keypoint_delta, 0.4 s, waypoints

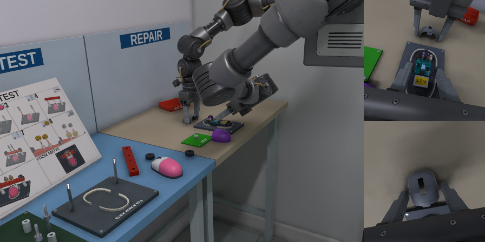R 17 455 1327, 0 100 0, 55 0 83, 64. L 132 426 1249, -65 61 44, 56 0 83, 47. Base. Camera 474, -2 33 94, 100 5 0

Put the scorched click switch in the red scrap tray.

R501499498503500504498500497 L500500500 B500500500
